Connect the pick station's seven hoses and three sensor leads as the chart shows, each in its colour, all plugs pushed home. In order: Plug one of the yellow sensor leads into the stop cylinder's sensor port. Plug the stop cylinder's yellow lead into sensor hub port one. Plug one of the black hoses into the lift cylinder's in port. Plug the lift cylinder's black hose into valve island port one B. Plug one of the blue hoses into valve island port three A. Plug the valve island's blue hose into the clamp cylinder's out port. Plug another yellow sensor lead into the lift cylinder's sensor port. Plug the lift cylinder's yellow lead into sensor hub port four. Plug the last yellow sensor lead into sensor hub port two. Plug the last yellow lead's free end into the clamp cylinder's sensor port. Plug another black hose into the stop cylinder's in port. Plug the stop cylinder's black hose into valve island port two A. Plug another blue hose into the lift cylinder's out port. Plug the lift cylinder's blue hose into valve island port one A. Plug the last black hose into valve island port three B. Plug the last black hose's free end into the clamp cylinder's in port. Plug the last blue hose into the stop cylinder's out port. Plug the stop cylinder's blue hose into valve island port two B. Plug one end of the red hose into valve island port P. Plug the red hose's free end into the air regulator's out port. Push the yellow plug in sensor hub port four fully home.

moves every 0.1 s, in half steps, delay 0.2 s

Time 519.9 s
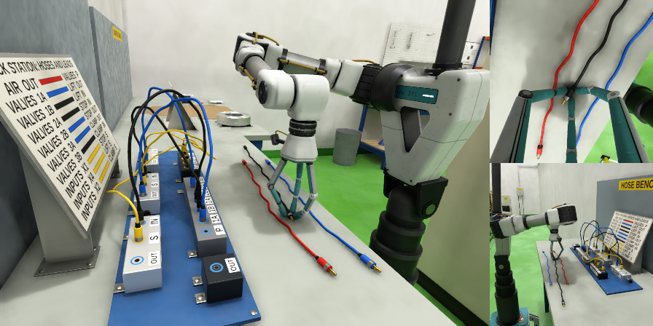C520 R534587397500600500599500515015t500484699i512508699m490507699e505492477

R502498506478500497500t500517495i488489494m513489494
R501498510462500494500
R501498514452500491500
R501498514448500491500
R501498514448500491500e546560657
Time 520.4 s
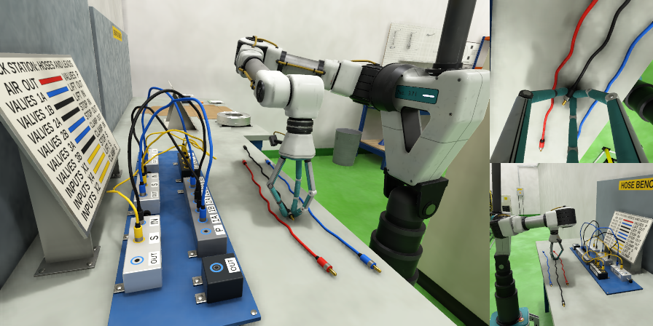C520 R535587397502599488599500515007t500486699i505507697m496507697e506494485

R499500512448500491500e556562651
R499500512448500491500e566562644
R501502510448500491500
R501502510446500491500
R502498508456500494500
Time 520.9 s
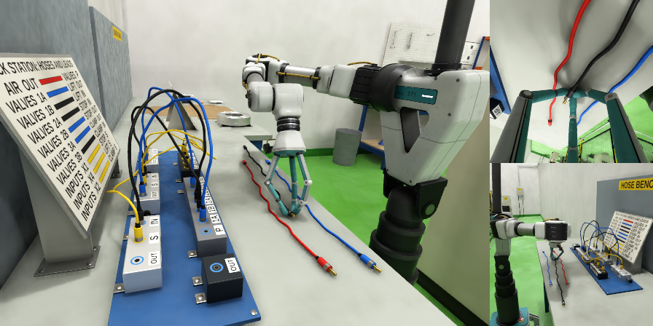C520 R534587397508588454599499515006t500487699i504505696m496507697e515506515

R500490506470502496500
R500472500492500500500
R502454492512500503500
R503442490526500503500
R505438488534500506500
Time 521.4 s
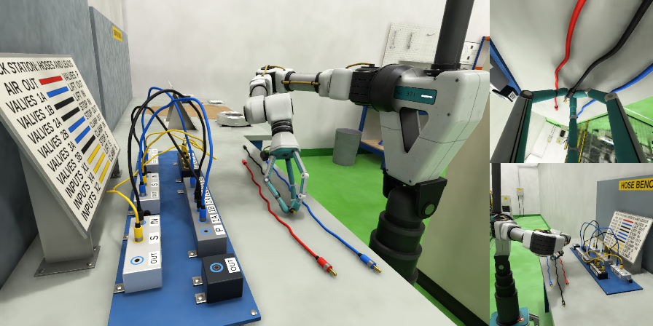C520 R534584398510576435599500515006t500487699i504506696m496507697e527515532

R505448490532500506500
hold
hold
R502494500
Rt500516494i489488494m511488494
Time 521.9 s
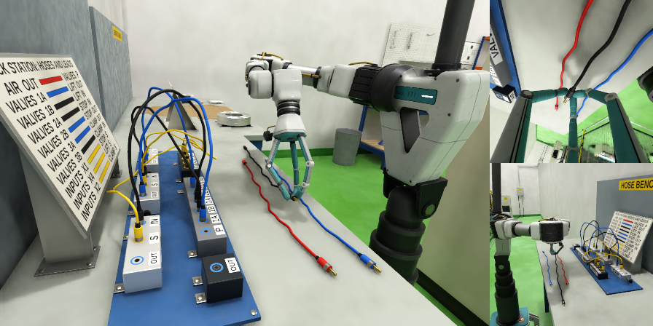C520 R535575397508586450599500515007t500486699i504506697m496507697e519504521

hold
hold
R496482500510490503500t500519492i485485491m515486492
R490464499522478505500t500526489i478481486m522482487e482462461
R482440499536462510500t500527489i477480486m523481487
R480424499545450514500
